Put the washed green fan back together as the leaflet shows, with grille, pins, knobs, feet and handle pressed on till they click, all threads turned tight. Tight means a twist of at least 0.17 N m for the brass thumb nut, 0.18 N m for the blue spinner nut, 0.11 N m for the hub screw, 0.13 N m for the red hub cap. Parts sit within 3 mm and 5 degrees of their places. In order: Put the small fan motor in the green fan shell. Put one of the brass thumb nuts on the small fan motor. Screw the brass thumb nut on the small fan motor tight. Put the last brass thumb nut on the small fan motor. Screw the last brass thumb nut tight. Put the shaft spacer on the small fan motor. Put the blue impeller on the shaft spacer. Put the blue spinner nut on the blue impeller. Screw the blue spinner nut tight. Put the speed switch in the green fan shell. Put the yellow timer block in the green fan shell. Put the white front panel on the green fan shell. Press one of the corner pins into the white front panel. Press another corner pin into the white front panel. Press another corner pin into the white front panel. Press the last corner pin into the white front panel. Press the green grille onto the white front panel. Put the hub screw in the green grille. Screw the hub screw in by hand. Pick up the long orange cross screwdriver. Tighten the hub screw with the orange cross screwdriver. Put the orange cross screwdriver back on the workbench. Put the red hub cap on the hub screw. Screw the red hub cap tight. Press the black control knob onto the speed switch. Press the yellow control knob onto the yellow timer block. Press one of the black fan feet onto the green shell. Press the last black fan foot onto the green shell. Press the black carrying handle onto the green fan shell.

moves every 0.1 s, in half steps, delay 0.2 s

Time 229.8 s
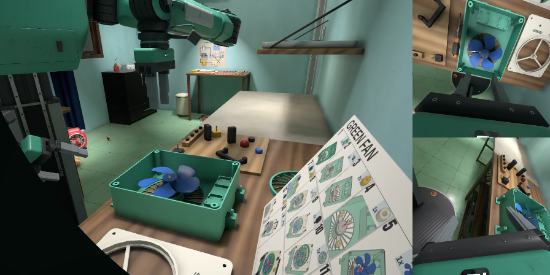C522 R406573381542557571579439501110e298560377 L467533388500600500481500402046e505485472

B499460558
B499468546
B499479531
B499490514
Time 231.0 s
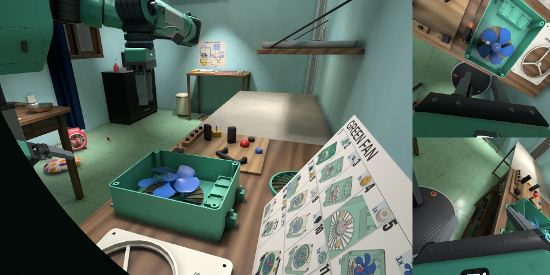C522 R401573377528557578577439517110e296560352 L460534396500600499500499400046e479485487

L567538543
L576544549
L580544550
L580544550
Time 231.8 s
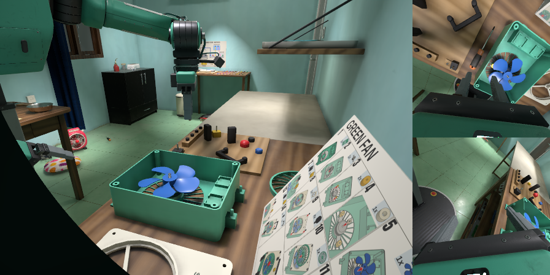C522 R401573377528557578578439517110e296560352 L492552416500600499500499400043e470486506

L580544550501498498500
L580542550
L578544550
L578544548
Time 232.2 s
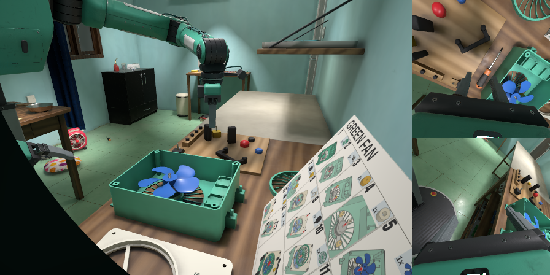C522 R401573377528557578578439517110e296560352 L507561426500600500501500400043e469486508

L581544546
L583544545
L584544541
L584544535
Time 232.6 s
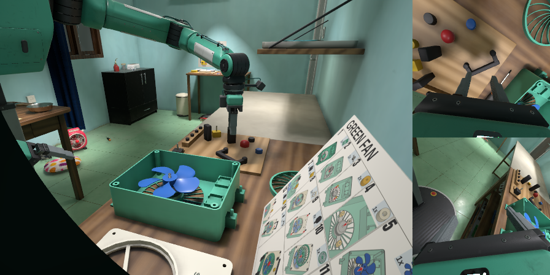C522 R401573377528557578578439517110e296560352 L525571437500600500501500400043e470489505

L583542530
L564538523e520520449
L543532516e515514459
L523518506
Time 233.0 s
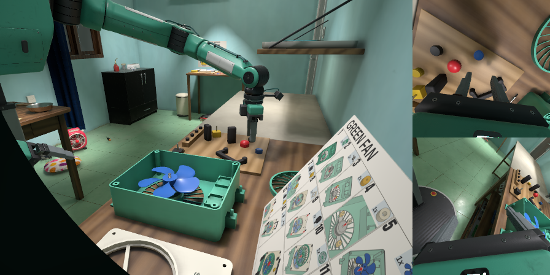C522 R401573377528557578578439517110e296560352 L543581445500600500501500400043e473494496

L508506500
hold
hold
hold
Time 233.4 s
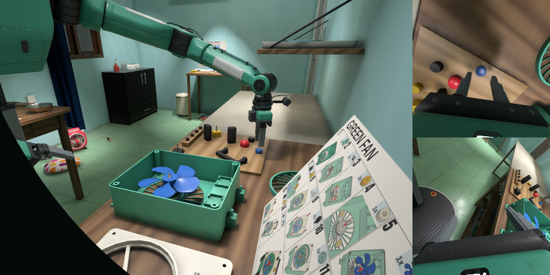C522 R401573377528557578577439517110e296560352 L548585446500600500501500400043e474496493

hold
L498506501
L498516501
L498528499
L498534499500498500500
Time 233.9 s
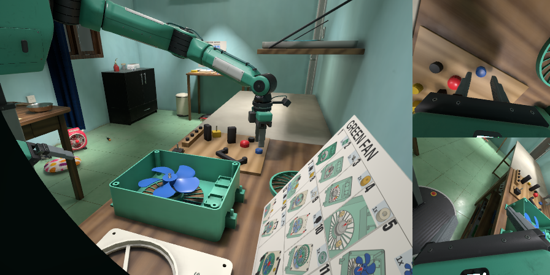C522 R401573377528557578578439517110e296560352 L548587447500600500501500400043e474497492

L496530501
L496520499
hold
hold
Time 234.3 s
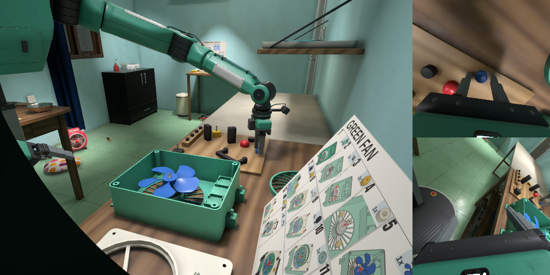C522 R401573377528557578578439517110e296560352 L548594447500600500502500400043e474500489

hold
L498498499500500500460
L498498499500500500460
L498498499500500500463
hold
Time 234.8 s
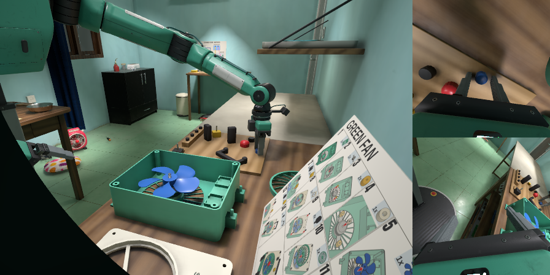C522 R401573377528557578577439517110e296560352 L548594447500600500502500400028e474500489

hold
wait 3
L489482495
L476466489500494500500
L451456481500482500500
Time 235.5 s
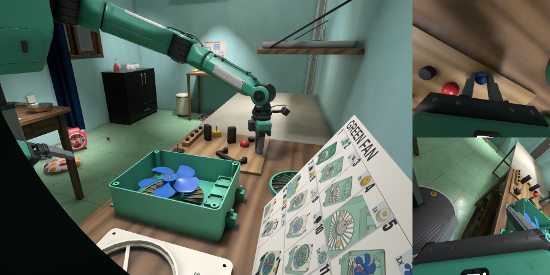C522 R401573377528557578578439517110e296560352 L547593446500600500502500400027e474500490

L429454471500470500500
L414452465500466500500
L409452461499464502500e487474540
L409454461499462502500
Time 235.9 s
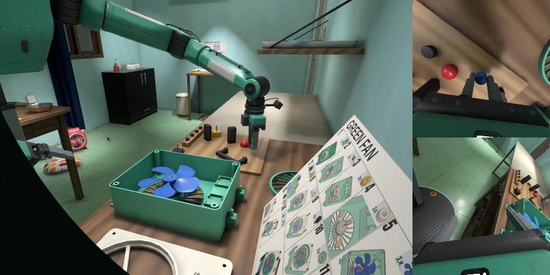C522 R401573377528557578577439517110e296560352 L534584441501600500520500402027e471495500

L411456460499462502500
L410460457499462502500
L411462452499462502500
L417470439499462502500
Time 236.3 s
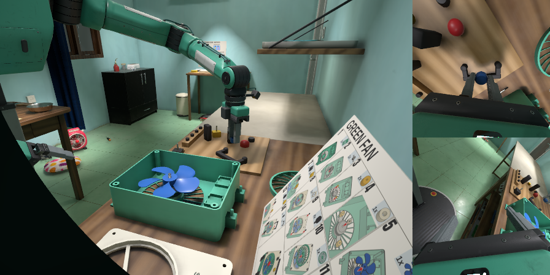C522 R401573377528557578578439517110e296560352 L518576434500600500543500410027e468491507

L424482428500462500500e514512473
L428492419500462500500e520518458
L436496415500462500500e520528447
L436500413499462502500e520532441
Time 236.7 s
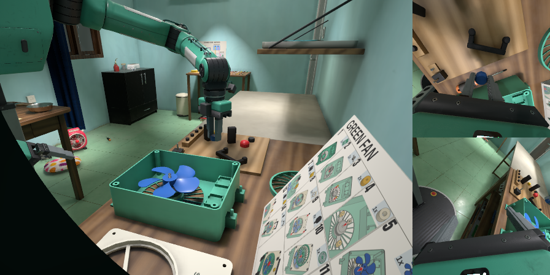C522 R401573377528557578578439517110e296560352 L501571420501600500567500426027e470493503

L436500413500464500500e519532437
L436500413500464500500e516536432
L438500415500462500500e513538429
L438502415498462499500e511534426
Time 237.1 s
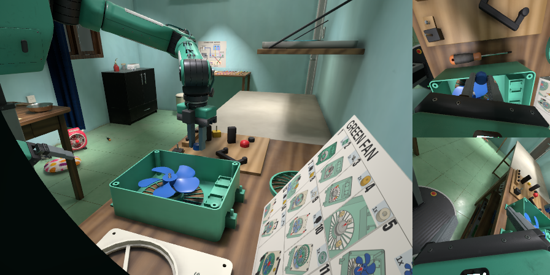C522 R401573377528557578578439517110e296560352 L488571401500600500584500446027e474500489

L441506418498464499500
L456516441500474500500
L472524464500484500500
L488520484
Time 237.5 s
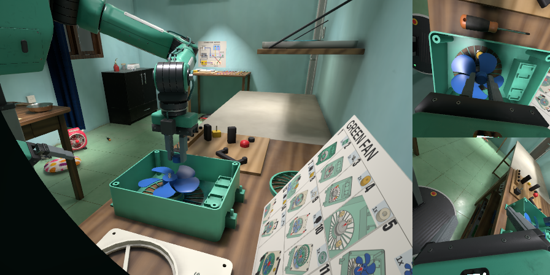C522 R401573377528557578578439517110e296560352 L476573384500600500596500471027e475507475

L493508494
hold
hold
hold
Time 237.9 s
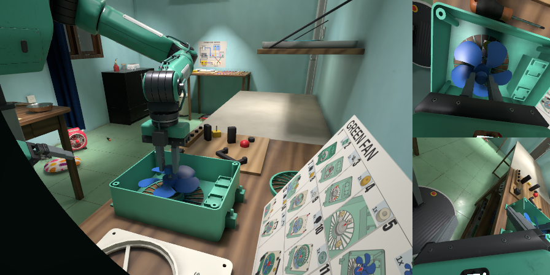C522 R401573377528557578577439517110e296560352 L474576381500600500597500475027e475510473

L498500501
L499504502
L499504502502500501500
hold
hold
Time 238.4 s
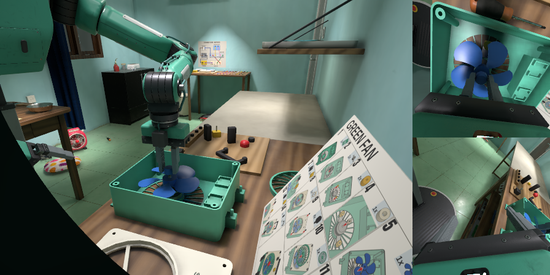C522 R401573377528557578578439517110e296560352 L474577381500600500597500475027e475510473

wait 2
L498500499
L500502500
L498506499
L498508501
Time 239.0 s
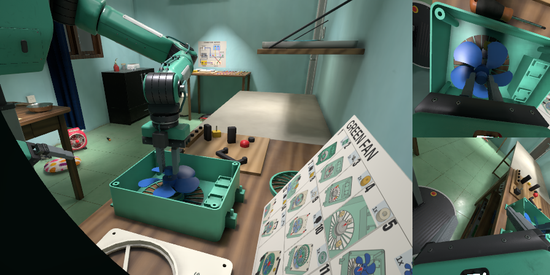C522 R401573377528557578577439517110e296560352 L474577381500600501597500475027e475510472

L498508501
L498508499
L498506499
L498504499
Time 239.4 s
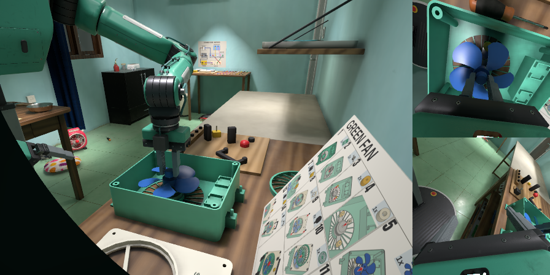C522 R401573377528557578577439517110e296560352 L474579381500600501597500475027e474511472

L498498499
hold
hold
hold
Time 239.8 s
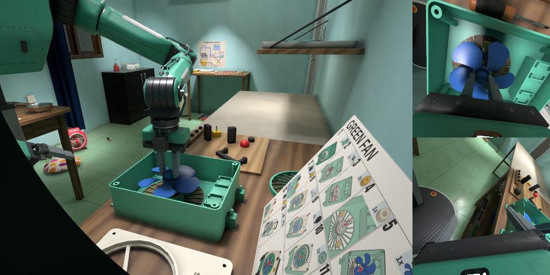C522 R401573377528557578578439517110e296560352 L474580381500600501597500475027e474511472

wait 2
L500498500498542499500
L500498500498586499500
L499498502500606500500e514474495
L500498500500606500500
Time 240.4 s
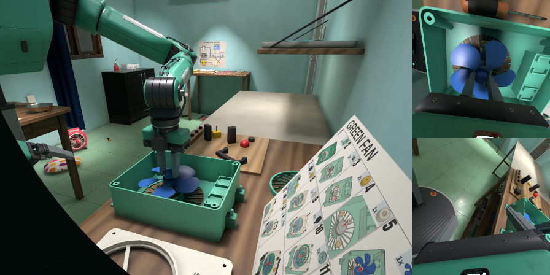C522 R401573377528557578577439517110e296560352 L474580381500600500585500448027e475510472

L500498500500606500500e514472493
L500498500500608500500
L500498500500608500500
L500498500500608500500e513474491
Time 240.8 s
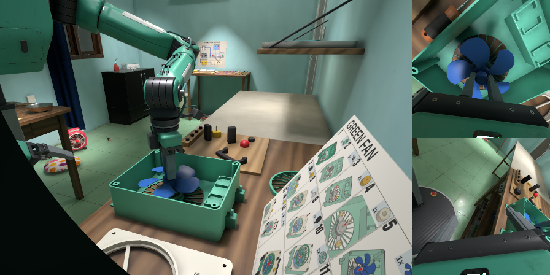C522 R401573377528557578577439517110e296560352 L474580381500600500523500403027e478504471

L500498500500606500500
L500498500500606500500
L500498500502608501500e511474489
L500498500502606501500
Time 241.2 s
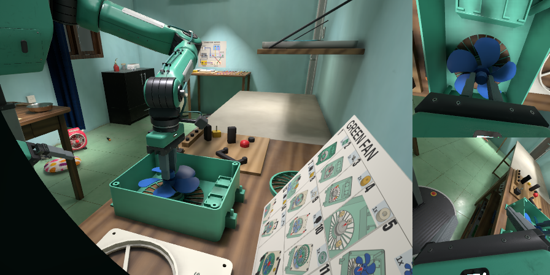C522 R401573377528557578578439517110e296560352 L474580381499600500447500415027e480499470

L501498498500606500500
L501498498500606500500e509476488
L501498498500606500500
L501498498500606500500
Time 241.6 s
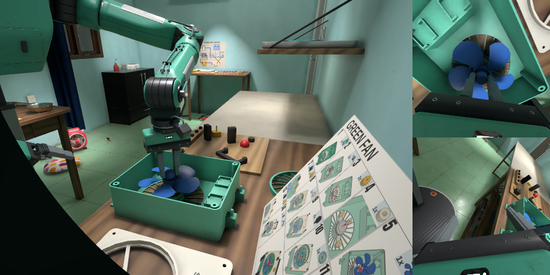C522 R401573377528557578577439517110e296560352 L474580381499600501403500477027e482494468

L499498498499608502500
L499498498499608502500e507476487
L499498498500608500500
L499498498500606500500
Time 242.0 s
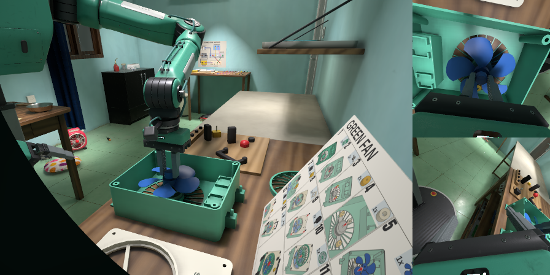C522 R401573377528557578577439517110e296560352 L474580381500600501415499553027e483490466

L499498498500606500500e506482487
L499498498500606500500
L499498498502606501500
L497498497502608501500e506478485
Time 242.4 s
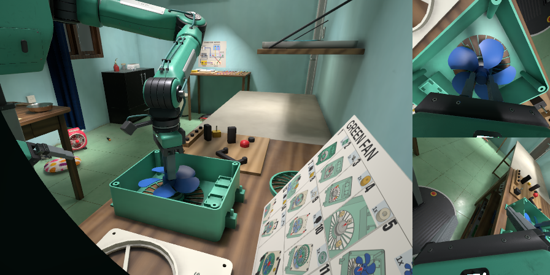C522 R401573377528557578577439517110e296560352 L474580381501600501477499597027e485486464

L496498499500606500500
L496498499500606500500
L496498499502606501500e504480485
L496498499500600500500
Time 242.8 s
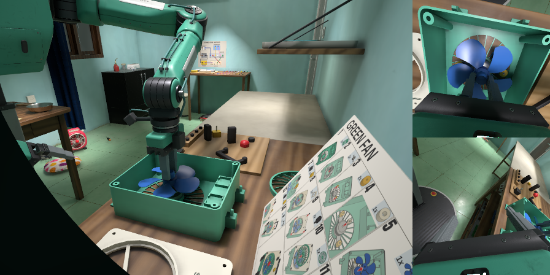C522 R401573377528557578578439517110e296560352 L474580381501600501553499585027e486482462

L496498499500564500500
hold
hold
hold
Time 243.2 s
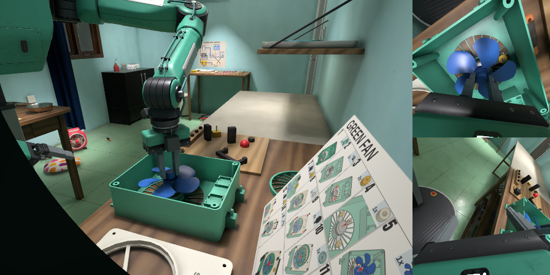C522 R401573377528557578577439517110e296560352 L474580381501600500586499551027e486479461

L498498499500500500510
L498498499498492499500
L498498499498456499500
L498498501500416500500e498510506
L498500501500398500500
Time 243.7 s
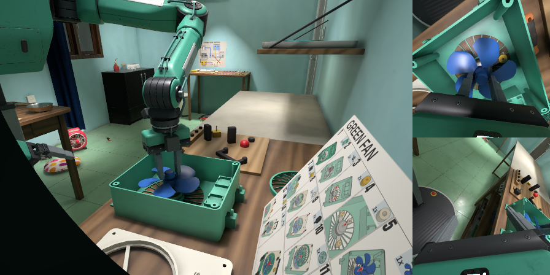C522 R401573377528557578577439517110e296560352 L474580381501600500583500556037e486480462

L500498500500394500500
L498498499500394500500
L498498499500394500500e496518507
L498498501500394500500
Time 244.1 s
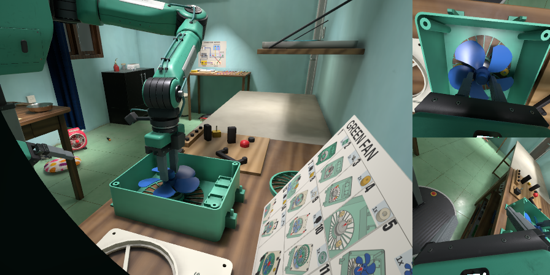C522 R401573377528557578578439517110e296560352 L474580381501600500513500599037e485484463

L498498501500394500500
L498498499500394500500e494522507
L498500499500394500500
L498498499500394500500e494520507
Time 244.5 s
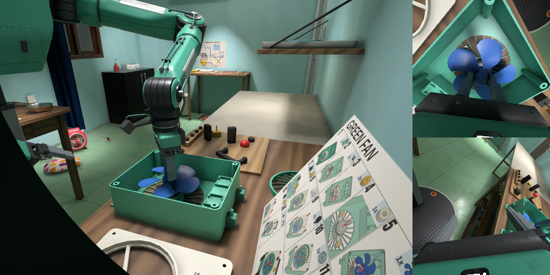C522 R401573377528557578577439517110e296560352 L474580381500600501447500585037e484488465

L498498501500394500500
L498498499500394500500e494518507
L498500501500394500500
L498498499500394500500
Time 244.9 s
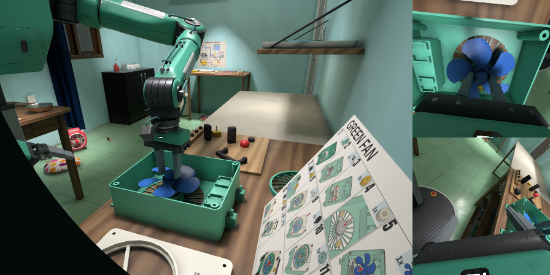C522 R401573377528557578577439517110e296560352 L474580381500600501403500523037e482493467

L498498499500394500500e494520509
L498498499500394500500
L498498499498394499500
L498498501500394500500e492520508
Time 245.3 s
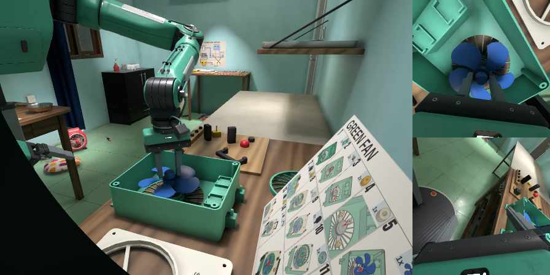C522 R401573377528557578578439517110e296560352 L474580381499600500420500439037e481497469

L498498501500394500500
L498498499500394500500
L498498499500394500500e490522508
L498498499500394500500
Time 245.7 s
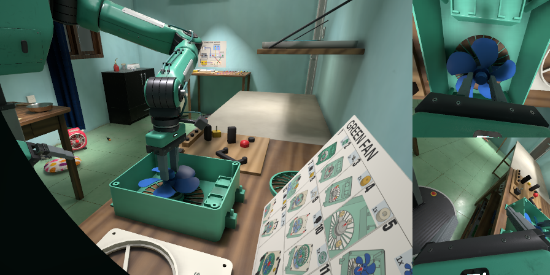C522 R401573377528557578577439517110e296560352 L474580381499600500477500403037e479502471

L498498499500394500500
L498500501500394500500e488524507
L498498501500394500500
L500498500498394499500
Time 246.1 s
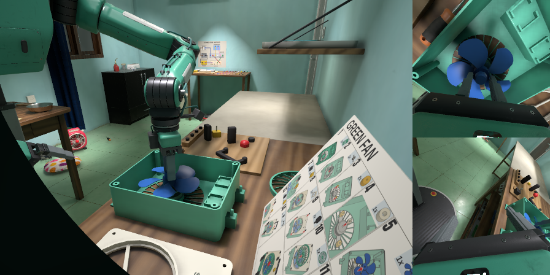C522 R401573377528557578577439517110e296560352 L474580381499600500561500421037e476507472

L498498499500402500500e487524503
L498498501500438500500
L498498499
L498500499501496498500
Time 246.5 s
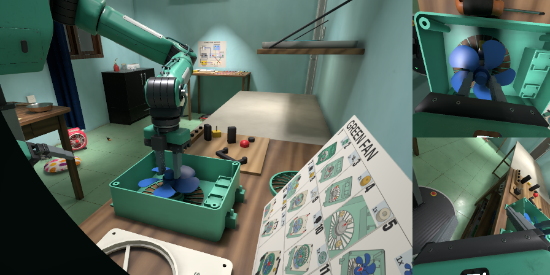C522 R401573377528557578577439517110e296560352 L474579381500600499597500474037e474512473

L498498499501500498463
hold
hold
hold
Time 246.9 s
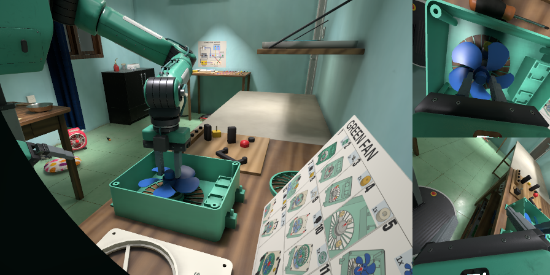C522 R401573377528557578577439517110e296560352 L474580381500600499597499476027e473512473

L498498499500508500500
L498498499500544500500
L498498499500582500500e514478495
L498498499500602500500
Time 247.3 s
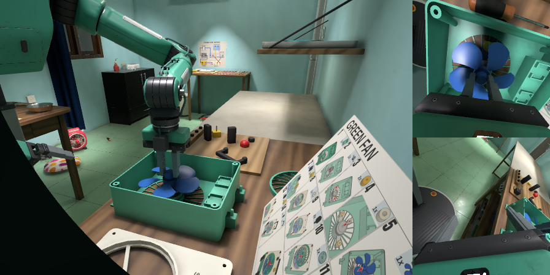C522 R401573377528557578577439517110e296560352 L474580381500600499595500470026e474511473

L498498499500606500500
L498498499500606500500e514472493
L498498499500606500500
L498498499500606500500
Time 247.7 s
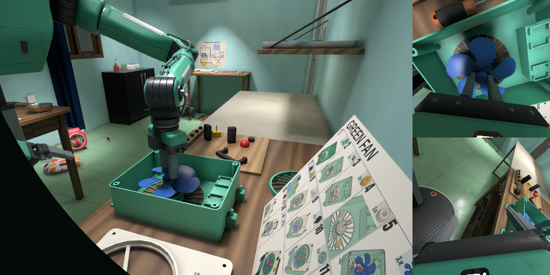C522 R401573377528557578578439517110e296560352 L474580381500600499550500414026e477506472

L498498499501608498500e511476490
L498498499501606498500
L498498499501606498500
L498498499500606500500e511476489
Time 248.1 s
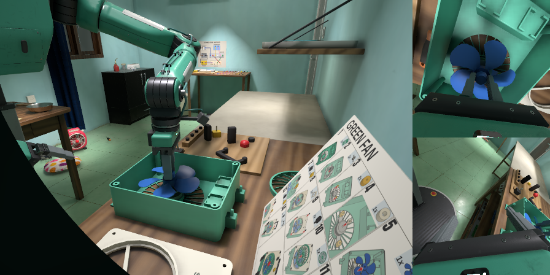C522 R401573377528557578577439517110e296560352 L474580381499600500465499406026e479500471

L498498499501606498500
L498498499501606498500
L498498499500606500500e509476488
L498498499501608498500
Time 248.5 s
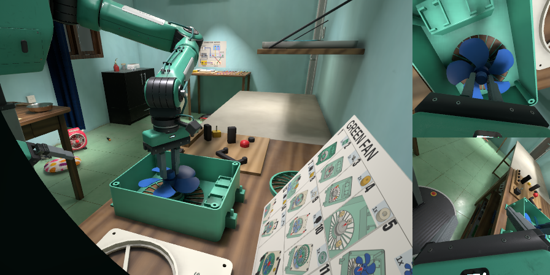C522 R401573377528557578578439517110e296560352 L474580381499600500414499450026e481496469

L498498499501608498500
L498498499501606498500
L498498499501606498500e507476487
L498498499501606498500
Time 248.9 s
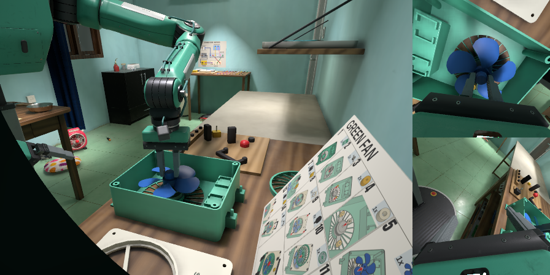C522 R401573377528557578578439517110e296560352 L474580381499600501406499535026e483491467

L498498499501606498500
L498498499501606498500e507478489
L498498499500606500500
L498500499500606500500
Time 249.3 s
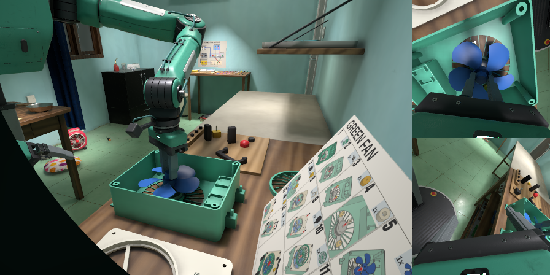C522 R401573377528557578577439517110e296560352 L474580381500600501450499587026e484486465

L498500499500606500500e505480489
L498500499500606500500
L498500499498606499500
L498500499500606500500e504482486
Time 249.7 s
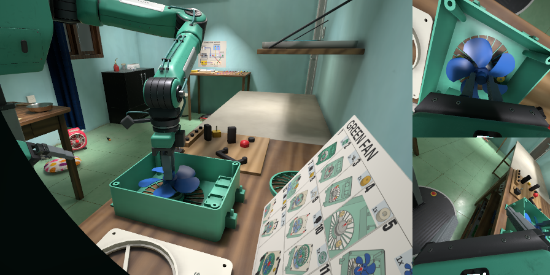C522 R401573377528557578577439517110e296560352 L474580381500600501526499597026e485482463

L498498499500600500500
L498498499500562500500
L498498499500524500500
hold
